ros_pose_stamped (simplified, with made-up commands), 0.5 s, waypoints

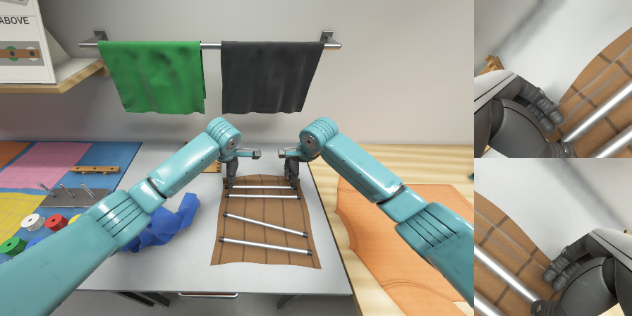R 570 -183 794, -34 0 -94, 94 0 -34, 25, tips 15 27 124, 21 66 125, 4 66 125. L 567 19 794, -34 1 -94, -94 1 34, 24, tips 15 -27 124, 21 -67 125, 4 -67 125. Base. Head 0 45. Camera 181 0 1289, 71 0 -71, 0 -100 0
right_pose: {position: {x: 0.5703, y: -0.1829, z: 0.7936}, orientation: {x: -0.698, y: -0.695, z: 0.122, w: 0.124}}
right_gripper: {position: 0.0247}
right_thumb: {thumb_x: 0.0153, thumb_y: 0.0267, thumb_z: 0.1242}
right_index: {index_x: 0.0211, index_y: 0.0664, index_z: 0.1254}
right_middle: {middle_x: 0.0042, middle_y: 0.0664, middle_z: 0.1250}
left_pose: {position: {x: 0.5671, y: 0.0194, z: 0.7941}, orientation: {x: 0.694, y: -0.699, z: -0.123, w: 0.121}}
left_gripper: {position: 0.0242}
left_thumb: {thumb_x: 0.0147, thumb_y: -0.0273, thumb_z: 0.1243}
left_index: {index_x: 0.0213, index_y: -0.0666, index_z: 0.1250}
left_middle: {middle_x: 0.0041, middle_y: -0.0665, middle_z: 0.1252}
base: {forward: 0.0000, left: 0.0000, turn_left: 0.000}
head: {pan: 0.001, tilt: 0.785}

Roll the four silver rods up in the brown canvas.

right_pose: {position: {x: 0.5218, y: -0.1830, z: 0.7869}, orientation: {x: -0.698, y: -0.695, z: 0.121, w: 0.122}}
right_gripper: {position: 0.0248}
right_thumb: {thumb_x: 0.0154, thumb_y: 0.0265, thumb_z: 0.1242}
right_index: {index_x: 0.0211, index_y: 0.0665, index_z: 0.1254}
right_middle: {middle_x: 0.0042, middle_y: 0.0664, middle_z: 0.1249}
left_pose: {position: {x: 0.5236, y: 0.0193, z: 0.7873}, orientation: {x: 0.694, y: -0.700, z: -0.123, w: 0.120}}
left_gripper: {position: 0.0243}
left_thumb: {thumb_x: 0.0148, thumb_y: -0.0271, thumb_z: 0.1243}
left_index: {index_x: 0.0213, index_y: -0.0666, index_z: 0.1249}
left_middle: {middle_x: 0.0041, middle_y: -0.0666, middle_z: 0.1252}
base: {forward: -0.0001, left: -0.0002, turn_left: 0.000}
head: {pan: 0.003, tilt: 0.784}
